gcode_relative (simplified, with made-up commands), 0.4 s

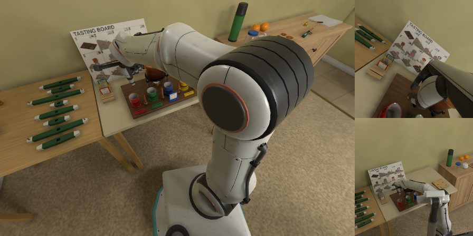R 620 282 135, 10 1 -99, 97 21 10, 1, tips 21 50 177, 23 83 178, 8 62 106, -14 57 94, -30 55 84. Base. Camera 12 145 614, 57 -10 -82, -17 -99 0

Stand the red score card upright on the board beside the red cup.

G91 G1 X28.4 Y87.9 Z-11.6 A0.3 B-0.4 C-0.3 S1.3
